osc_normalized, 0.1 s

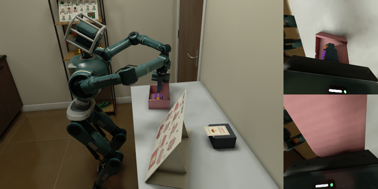R 489 -85 150, -15 3 -99, 98 -12 -15, 0. L 511 137 149, -16 1 -99, 98 -8 -16, 0. Base. Camera 457 -1341 826, -6 87 -49, 100 4 -5

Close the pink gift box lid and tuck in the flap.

[-0.025, 0.001, -0.024, -0.020, -0.121, 0.003, 1.00, -0.026, 0.000, -0.024, -0.001, -0.110, 0.010, 1.00, 0.000, 0.000, 0.000]
